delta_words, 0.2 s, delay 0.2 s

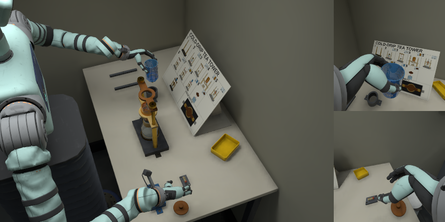R 28 1113 637, 17 65 74, 97 0 -23, 46, tips 13 10 104, 18 68 105, 3 69 105. L -80 982 1131, 64 65 -42, -55 0 -83, 51, tips 13 -8 105, 17 -70 105, 3 -71 105. Base. Camera 2012, -1 75 67, 100 1 0

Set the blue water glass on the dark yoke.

R right 0 open 1t500500500i500500500m500500500 L right 20 up 72 near 68 cw 15 close 15t502472495i499520497m500511498
